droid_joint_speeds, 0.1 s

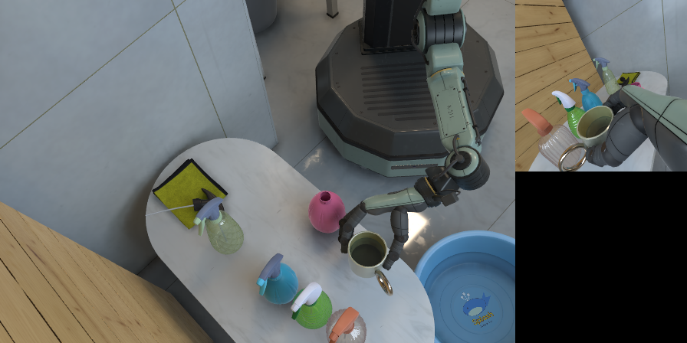R joints -1 15 79 -62 -73 146, 694 -186 536, 76 -36 -54, -43 -90 0, 70, tips 19 13 149, 27 101 150, 5 102 150, -16 98 145. Torso joints 328. Camera 1041 -250 1607, -45 -14 -88, -2 99 -15

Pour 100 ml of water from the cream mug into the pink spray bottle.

[0.01, -0.15, 0.71, 0.15, -0.14, -0.59, 0.52, 0.000, 0.000, 0.000, 0.000, 0.000, 0.000, 0.000, 0.000, 0.000, 0.000, 0.000, 0.000, 0.000]
